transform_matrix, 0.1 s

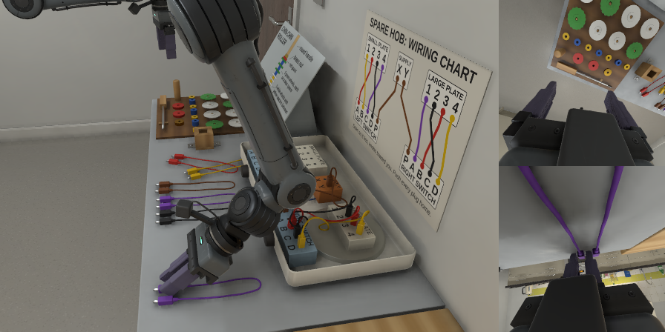R 14 -501 20, -71 17 -68, -23 -97 0, 16. L 214 239 215, 0 0 -100, 0 -100 0, 94. Base. Camera -61 -1012 589, 35 77 -54, 91 -40 1
right matrix: 0.661 -0.233 -0.713 0.014 -0.159 -0.973 0.170 -0.501 -0.733 0.001 -0.680 0.020; gripper: 0.016
left matrix: 1.000 0.000 0.000 0.214 0.000 -1.000 0.000 0.239 0.000 0.000 -1.000 0.215; gripper: 0.094
base: 0.000 0.000 0.000

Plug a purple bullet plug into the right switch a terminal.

right matrix: 0.661 -0.232 -0.713 0.015 -0.159 -0.973 0.169 -0.501 -0.733 0.002 -0.680 0.021; gripper: 0.000
